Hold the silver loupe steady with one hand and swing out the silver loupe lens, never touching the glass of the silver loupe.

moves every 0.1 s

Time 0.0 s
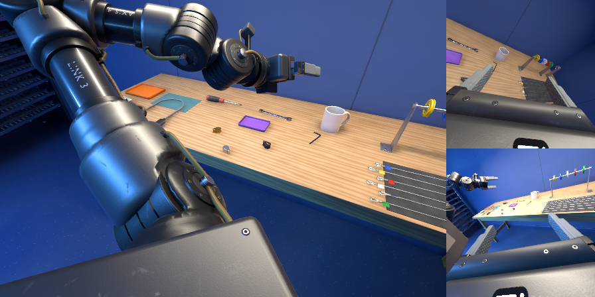C537 R597573232494507600599512505110e588603113 L544550385577529556563460434110e429513352

L500500500500500500493
L495509505498498502500
L487524514494495505487
L477540524489490509500
L470551531484486512493
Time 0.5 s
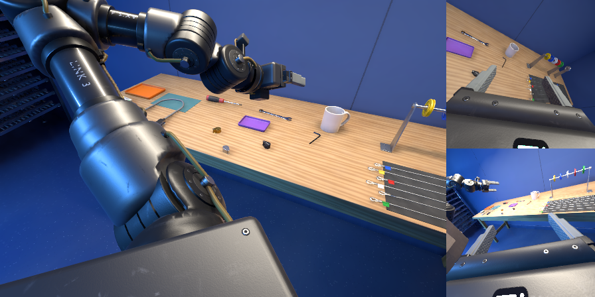C538 R597573232494507600599512505110e588603113 L538560391570541559572459443091e429513352

L465557533481483516500
L462559534478481518493
L461558534477480520500
L461558533476479520494
L461558532477479520500
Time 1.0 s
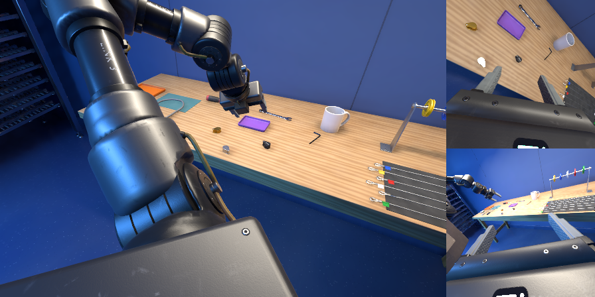C537 R597573232494507600599512505110e588603114 L521588408533578553594471484077e442505357

L462559531477479519493
L464559529479481518500
L467560526481482516500e543526533
L475555521485487513500
L483549516490491508500
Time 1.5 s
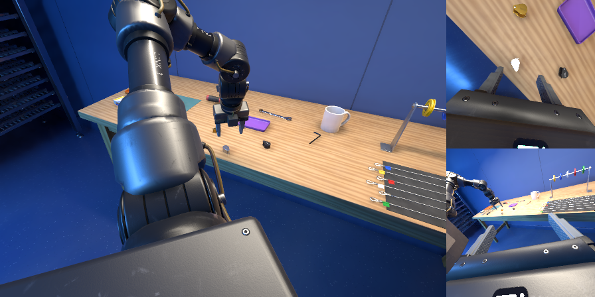C538 R597573232494507600599512505110e588603113 L505616420497596530599497517070e462513371

L491534509496496504500
L496516503
hold
hold
L501499500500500500500
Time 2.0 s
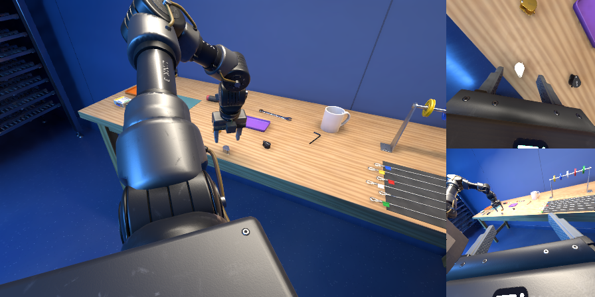C537 R597573232494507600599512505110e588603114 L504622422495596528598500519070e465520375

hold
hold
L498507504500502500474
L497515507500504500500
L497522509500505500500
